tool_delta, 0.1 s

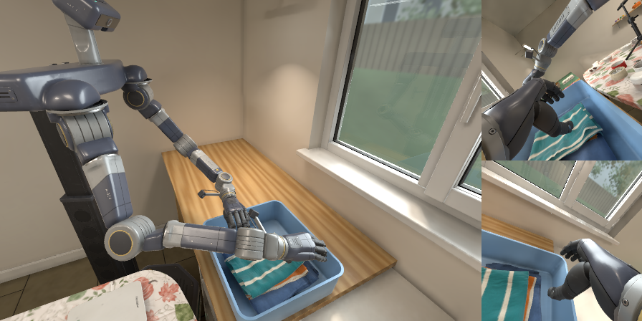R 188 563 467, 32 91 27, 91 -37 16, 77, tips 15 1 124, 21 92 125, 4 93 125, -13 92 121, -28 94 107. L -24 605 582, 17 76 -62, -26 65 72, 55, tips 15 -12 124, 21 -82 125, 4 -82 125, -13 -83 122, -27 -85 109. Base. Camera 1542, 0 46 89, 100 0 0

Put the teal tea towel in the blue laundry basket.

R500500500500500500499t500500500i500500500m500500500r500500500l500500500 L512505515488504497501t500501500i500500500m500500500r500500500 B500500500
